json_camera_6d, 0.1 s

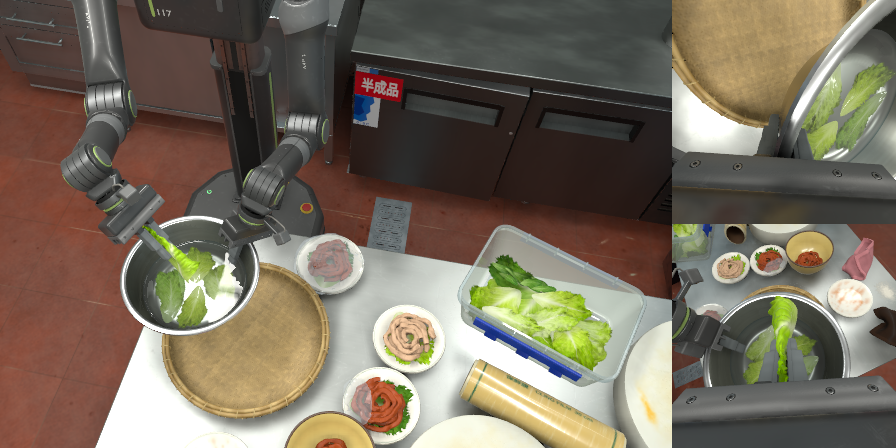R -318 50 1166, 55 71 45, -52 71 -48, 7. L -217 77 1346, -36 72 59, -69 22 -69, 12. Camera 2127, 2 -56 -83
{"right": {"position": [-0.318, 0.050, 1.166], "rotation": [0.658, -0.032, -0.752, -0.518, 0.705, -0.484], "gripper": 0.007}, "left": {"position": [-0.217, 0.077, 1.346], "rotation": [0.630, 0.654, -0.420, -0.690, 0.222, -0.689], "gripper": 0.012}}

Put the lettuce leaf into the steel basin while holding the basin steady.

{"right": {"position": [-0.318, 0.049, 1.166], "rotation": [0.658, -0.033, -0.752, -0.518, 0.705, -0.484], "gripper": 0.008}, "left": {"position": [-0.217, 0.074, 1.342], "rotation": [0.629, 0.653, -0.422, -0.672, 0.184, -0.717], "gripper": 0.000}}
